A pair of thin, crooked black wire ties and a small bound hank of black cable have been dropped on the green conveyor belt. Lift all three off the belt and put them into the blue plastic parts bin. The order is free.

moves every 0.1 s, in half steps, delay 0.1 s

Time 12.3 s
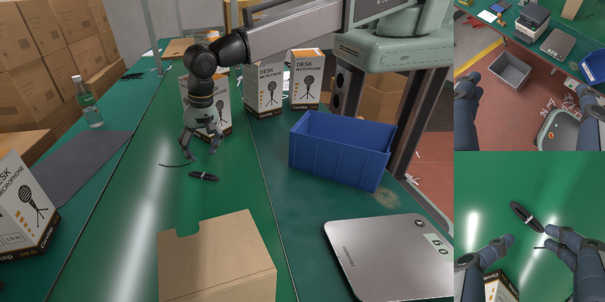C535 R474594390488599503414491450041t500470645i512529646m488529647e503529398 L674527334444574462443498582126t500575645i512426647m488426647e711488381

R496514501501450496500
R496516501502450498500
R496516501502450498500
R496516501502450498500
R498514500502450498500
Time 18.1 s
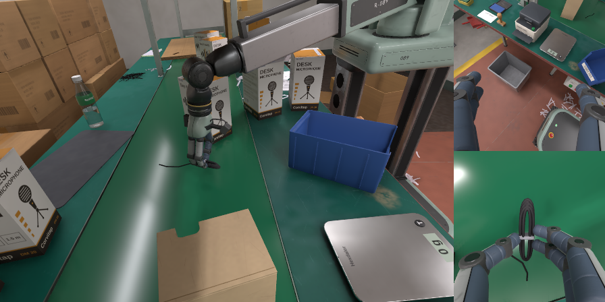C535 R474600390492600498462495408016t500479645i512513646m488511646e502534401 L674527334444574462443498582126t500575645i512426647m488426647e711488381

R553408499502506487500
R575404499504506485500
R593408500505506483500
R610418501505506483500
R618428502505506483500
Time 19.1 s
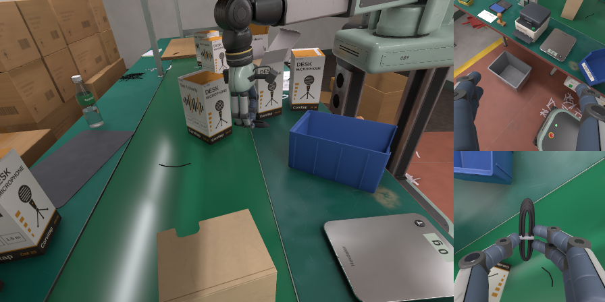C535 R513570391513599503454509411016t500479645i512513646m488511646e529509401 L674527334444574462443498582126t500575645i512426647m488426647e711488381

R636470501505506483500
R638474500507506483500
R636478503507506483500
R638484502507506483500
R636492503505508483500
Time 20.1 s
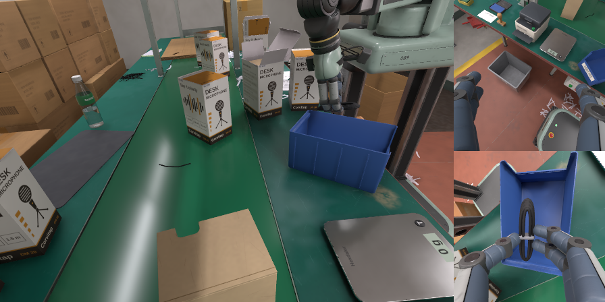C535 R565567393535593509451526417016t500479645i512513646m488511646e565510403 L674527334444574462443498582126t500575645i512426647m488426647e711488381

hold
hold
hold
hold
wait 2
R502500500
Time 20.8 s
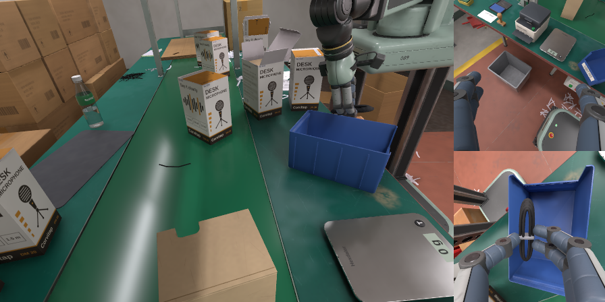C535 R571569393537592510451529418016t500479645i512513646m488511646e567511403 L674527334444574462443498582126t500575645i512426647m488426647e711488381

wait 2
R488516512498502502500
R472536525497502507500
R459566535495504509500
R458590536494504511500
R472612523494504513500
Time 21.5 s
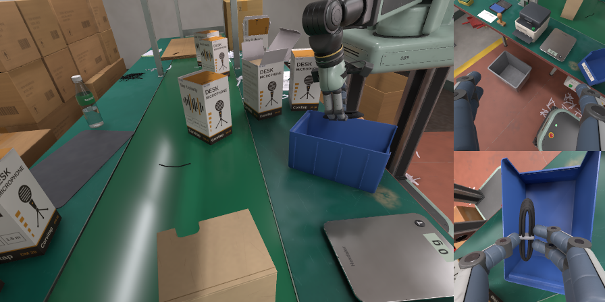C535 R566576396535593508449526418016t500479645i512513646m488511646e565515406 L674527334444574462443498582126t500575645i512426647m488426647e711488381

R487624508492502514500
R501622496490502512500
R507610491490502512500
R507588491490502510500
R507564491492500510500
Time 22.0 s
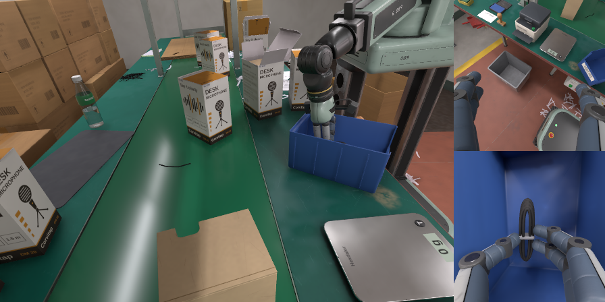C535 R564600397528596502446517418016t500479645i512513646m488511646e566532410 L674527334444574462443498582126t500575645i512426647m488426647e711488381

R505538495
hold
hold
hold
hold
Rt500505499i500497499m500497499
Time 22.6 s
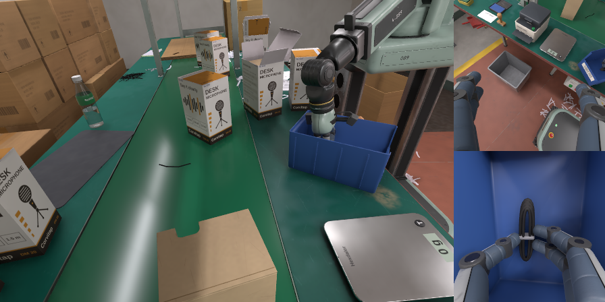C535 R565606397524597499445513417016t500479645i512513646m488511646e569538411 L674527334444574462443498582126t500575645i512426647m488426647e711488381

Rt500499500i500499500m500499500
Rt500498500i500502500m500502500
Rt500496500i500504500m500504500
Rt500494500i500510500m500512500
hold
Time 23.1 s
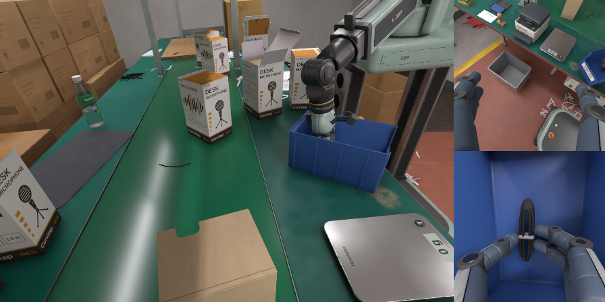C535 R565606397524597499445513417021t500476646i512515646m488513646e569538411 L674527334444574462443498582126t500575645i512426647m488426647e711488381

Rt500500499
Rt500503500
Rt500503500
hold
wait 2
R498486500502500498500
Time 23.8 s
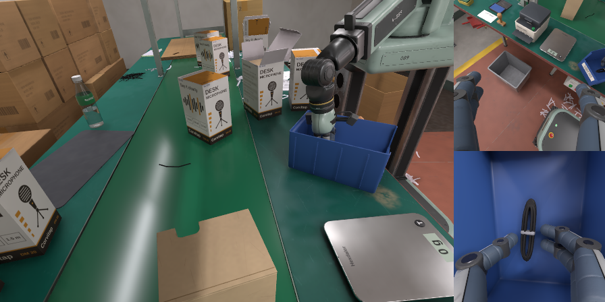C535 R564606397524597499445513417031t500475645i512523647m488523647e569538411 L674527334444574462443498582126t500575645i512426647m488426647e711488381

R496464503503500495500
R495434507507500493500
R494406511510498490500
R494380511512498490500
R494364511512498490500
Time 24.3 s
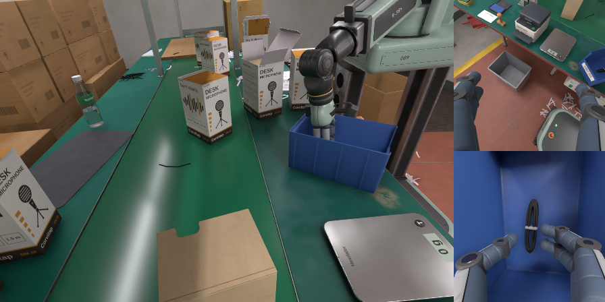C535 R564596398528596502446518418031t500475646i512523647m488523647e566529410 L674527334444574462443498582126t500575645i512426647m488426647e711488381

R486360511511502492500
R471364511512508498500
R447388509513518504500
R422420507515528514500
R402454507516536520500
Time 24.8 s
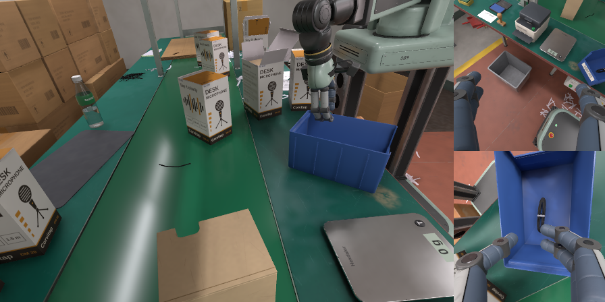C535 R560572400531595508444525421031t500475646i512523647m488523647e561513409 L674527334444574462443498582126t500575645i512426647m488426647e711488381

R387480505516540524500
R381496506515542526500
R379504505515544528500
R379510505513544528500
R381514504511542529500
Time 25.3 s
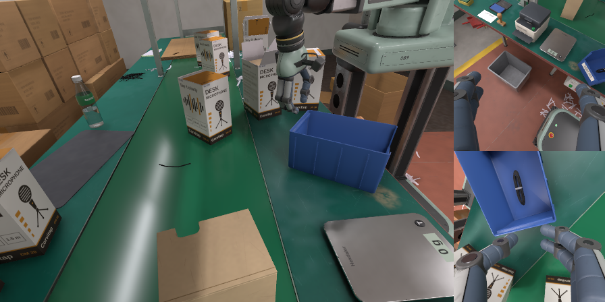C535 R535567401518598512420521444031t500475646i512523647m488523647e544508406 L674527334444574462443498582126t500575645i512426647m488426647e711488381

R381518504509542529500
R381522504507542529500
R381524503507544529500
R381526504505544530500
R383528504503542530500
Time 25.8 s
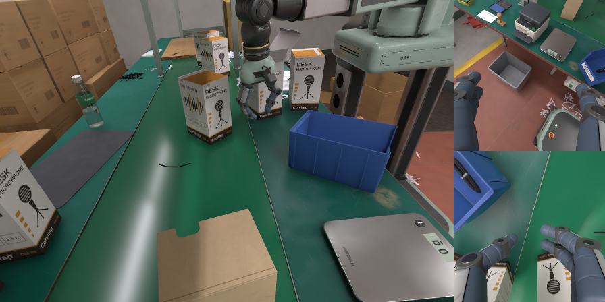C535 R510571402503599515404507472031t500475646i512523647m488523647e529511404 L674527334444574462443498582126t500575645i512426647m488426647e711488381

R385532504501542530500
R385536504501542530500
R387540503499542531500
R387542503499542531500
R391548503497542531500
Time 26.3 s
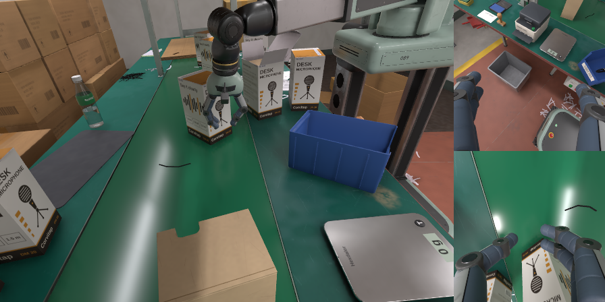C535 R489578403489598517401489499031t500475646i512523647m488523647e518516403 L674527334444574462443498582126t500575645i512426647m488426647e711488381

R395554502495542531500
R399562503494542534500
R411570503493540532500
R423576503493538532500
R440574502493534528500
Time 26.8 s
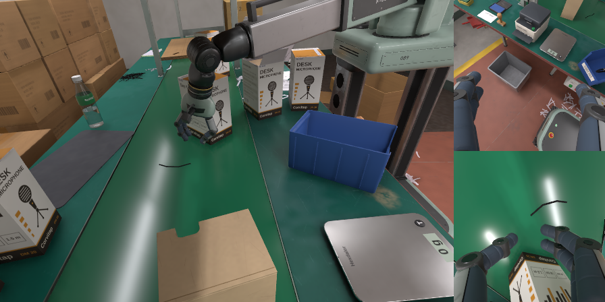C535 R467589403474595520409469528031t500475645i512523647m488523647e506528401 L674527334444574462443498582126t500575645i512426647m488426647e711488381

R455568500494528523500
R471548499495520517500
R486528498
hold
hold
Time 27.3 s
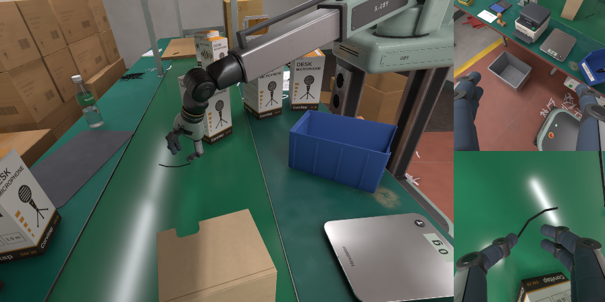C535 R457602403464591522421458546031t500475646i512523647m488523647e502541400 L674527334444574462443498582126t500575645i512426647m488426647e711488381

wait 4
R502496500
hold
hold
R498508502t500505500i500495500m500495500
R494522503
R494534503t500505500i500495500m500495500
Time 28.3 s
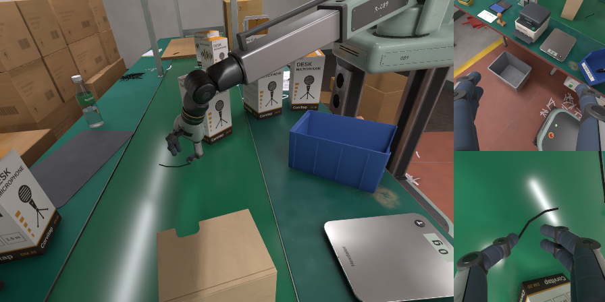C535 R457603403464591522422458546027t500477646i512521647m488522647e502541400 L674527334444574462443498582126t500575645i512426647m488426647e711488381

R494536503t500505500i500495500m500495500
R496530503t500502500i500499500m500498500
R499522506t500505498i500496499m500496499
R498512511t500502500i500499500m500499500
R495504519t500504499i500496499m500496499
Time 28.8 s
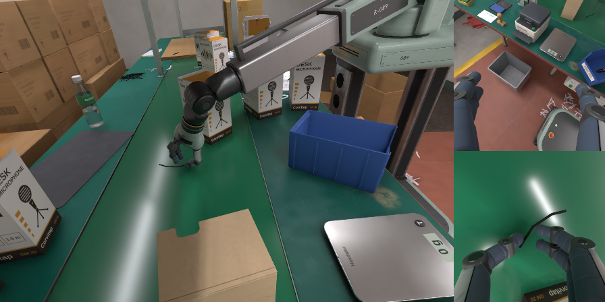C535 R456610404464591522422458546015t500484645i512516646m488516646e500547400 L674527334444574462443498582126t500575645i512426647m488426647e711488381

R491500530t500500501i500499500m500499500
R488498539t500503499i500497499m500496499
R487496545t500498501i500500501m500500501
R486498547
R486496547t500498501
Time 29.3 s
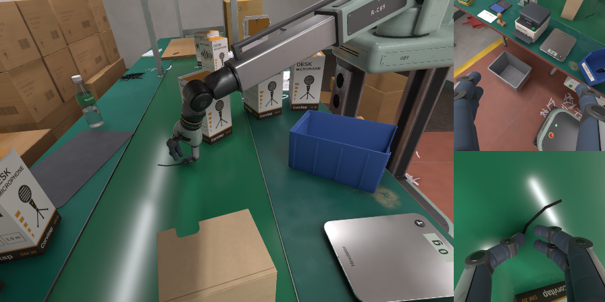C535 R453610412464591522422458546012t500485645i512514647m488514647e498548407 L674527334444574462443498582126t500575645i512426647m488426647e711488381

R487498545m500501500
R490496534
R494494525t500499501
R502488512t500498501
R510482500
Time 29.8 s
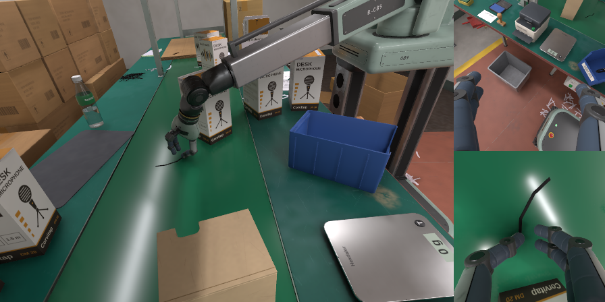C535 R451610418464591522422458546013t500484646i512515647m488515647e497548412 L674527334444574462443498582126t500575645i512426647m488426647e711488381

R517474493t500500499
R518472489
R515478491t500501500
hold
hold
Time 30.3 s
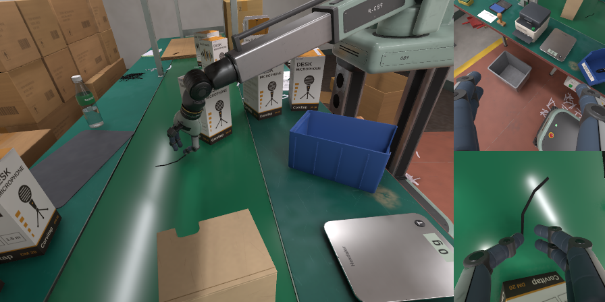C535 R454606417464591522422458546014t500484646i512515647m488515647e499544412 L674527334444574462443498582126t500575645i512426647m488426647e711488381

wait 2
R499508492500506502500
R494518487500510502500
R491526485501512504500
R490526492
hold
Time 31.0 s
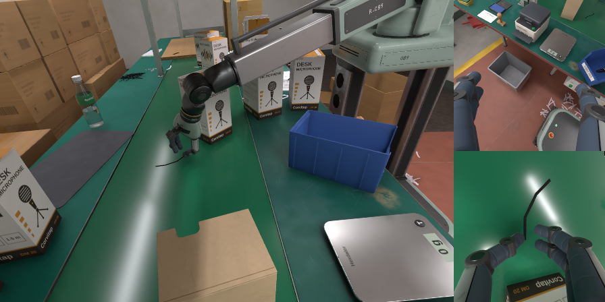C535 R453609416464590524425457549013t500484646i512515647m488515647e498547409 L674527334444574462443498582126t500575645i512426647m488426647e711488381

R498508498500502500500
Rt500499500
hold
Rt500498500
Rt500497501
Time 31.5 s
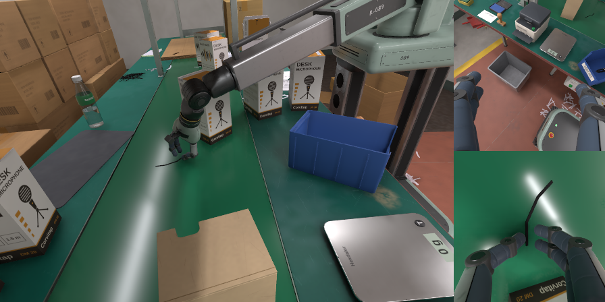C535 R453610415464590524425457551012t500486645i512515647m488515647e497548409 L674527334444574462443498582126t500575645i512426647m488426647e711488381

R500502500t500503501i500494500m500495500
R500506500
R500510500t500504501i500494500m500495500
R500512500t500504501i500494500m500495500
R500512502t500503501i500494500m500495500
Rt500502501m500495500
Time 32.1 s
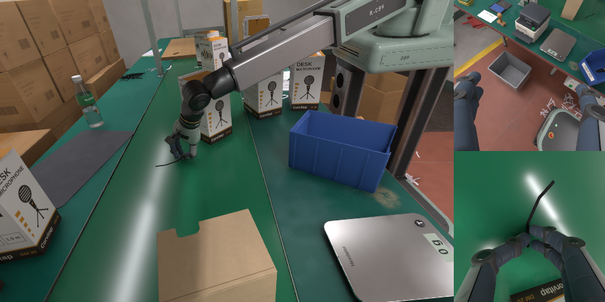C535 R453611415464590524425457551000t500495644i512507647m488508647e497549409 L675527334444574462443498582126t500575645i512426647m488426647e711488381

Rt500503499i500494498m500495498
Rt500512494i500487493m500488494
Rt500519489i500481490m500482491
Rt500522486i500479488m500480489
hold
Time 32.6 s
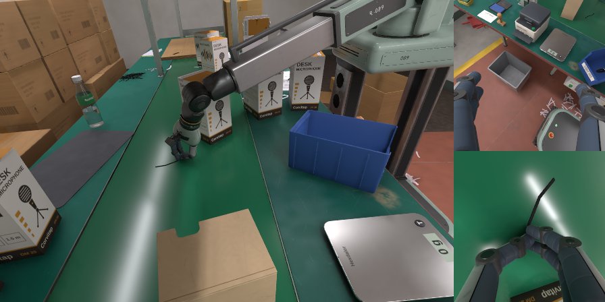C535 R452612415464590524425457551000t500499643i512504646m488504646e497550409 L674527334444574462443498582126t500575645i512426647m488426647e711488381

hold
R502498500
R502492500
R504482497
R506470497
R509460494
R511456494
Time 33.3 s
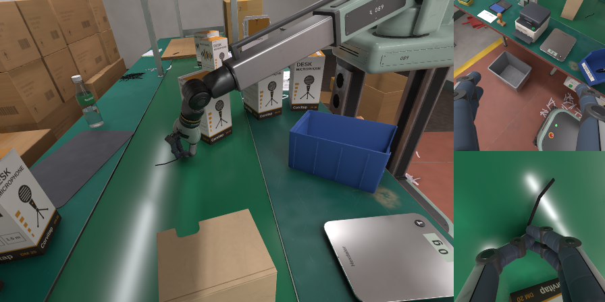C535 R453610415464590524425457551000t500499643i512504647m488504646e498548409 L674527334444574462443498582126t500575645i512426647m488426647e711488381

R509460494
hold
hold
hold
hold
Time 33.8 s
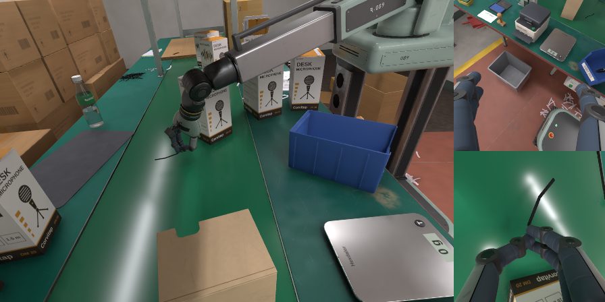C535 R454604414464590524425457550000t500499643i512504647m488504646e499543408 L674527334444574462443498582126t500575645i512426647m488426647e711488381

R508478499501494496500
R516458497502486489500
R530434495505478483500
R540420495504470477500
R556414492505466473500
R567414490503462471500
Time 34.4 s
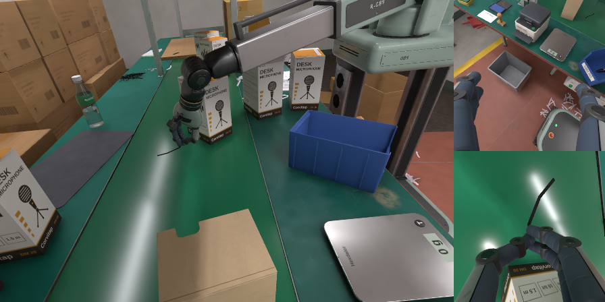C535 R458596414469592523418462542000t500499643i512504647m488504646e500535408 L674527334444574462443498582126t500575645i512426647m488426647e711488381

R579420488503460469500
R589428487501460469500
R597436485501458469500
R603442484499458472500
R607450483499458472500
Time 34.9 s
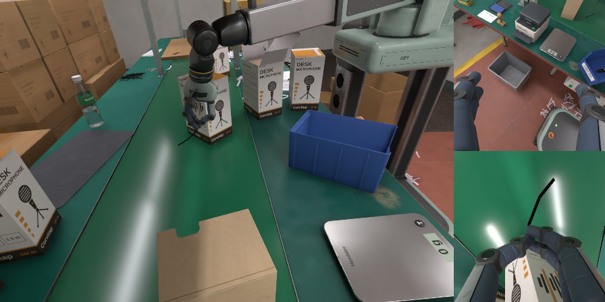C535 R476580411484597517403481513000t500499643i512504647m488504646e510517410 L674527334444574462443498582126t500575645i512426647m488426647e711488381

R609456483497460472500
R609460483495460472500
R611464485493458473500
R613468484493458473500
R613470484491458473500
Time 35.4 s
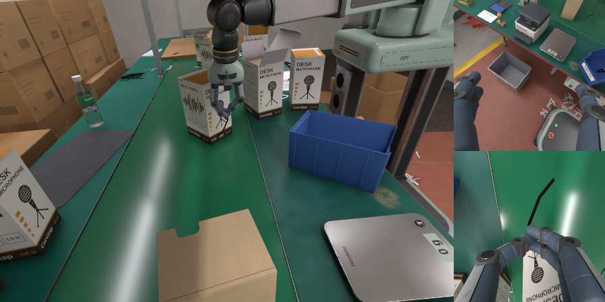C535 R498572408498599512401500485000t500499643i512504647m488504646e524510411 L674527334444574462443498582126t500575645i512426647m488426647e711488381

R613474482491458473500
R615478482489458473500
R615482482487458474500
R615484484487458474500
R615488482485458474500
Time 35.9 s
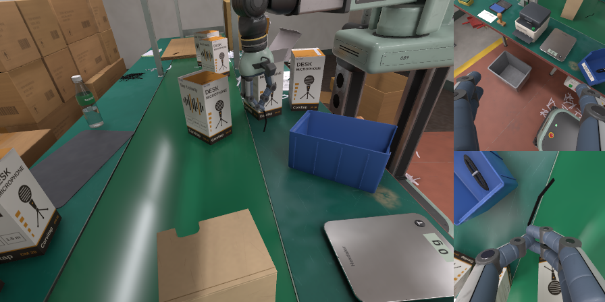C535 R519567405511599507410513459000t500499643i512504647m488504646e535507411 L674527334444574462443498582126t500575645i512426647m488426647e711488381

R617492482484458476500
R617498482482460477500
R619504481482460477500
R620520479480460477500
R618538479480462479500
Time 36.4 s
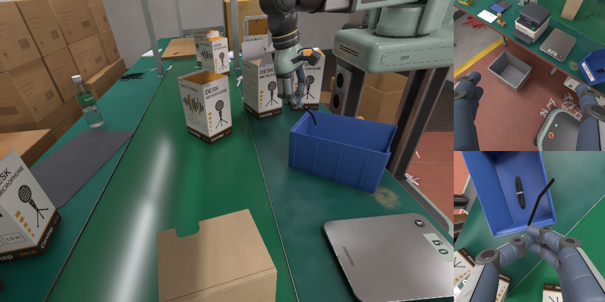C535 R542566402526596502429521433000t500499643i512504647m488504646e549507412 L674527334444574462443498582126t500575645i512426647m488426647e711488381

R602568478483470485500
R580596480488480492500
R556618482491490497500
R540628485494496503500
R530622487495500505500
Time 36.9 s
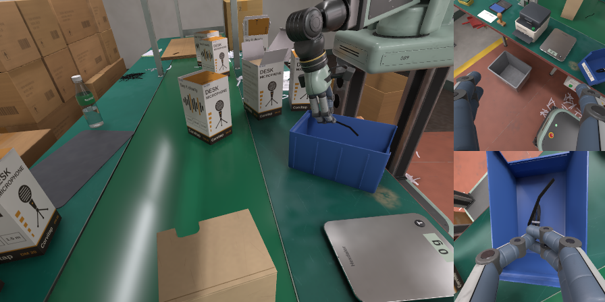C535 R563583397535594498445519418000t500499643i512504647m488504646e562524412 L674527334444574462443498582126t500575645i512426647m488426647e711488381

R524610488495500507500
R519586491495502507500
R513564494497500507500
R510536496
R504516499499500504500
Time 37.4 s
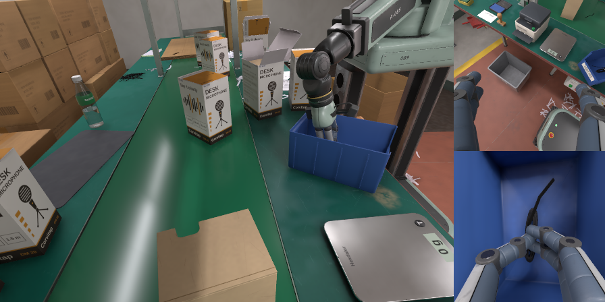C535 R567603395532595495445514418000t500499643i512504647m488504646e567537412 L674527334444574462443498582126t500575645i512426647m488426647e711488381

R502504500
hold
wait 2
Rt500517489i500482490m500484491
Rt500504496i500494495m500495496
Rt500488501i500509499m500509500
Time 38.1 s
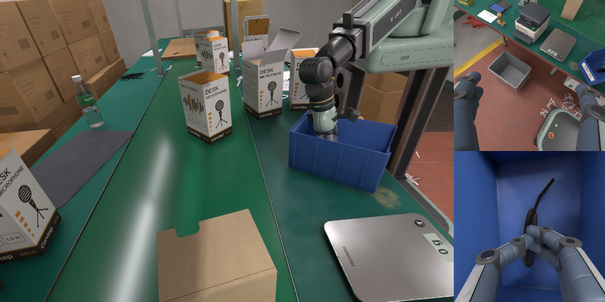C535 R567604395530595494444513418000t500499643i512504647m488504646e568537412 L674527334444574462443498582126t500575645i512426647m488426647e711488381

Rt500482503i500514500m500514501
Rt500484503
Rm500508501
hold
hold
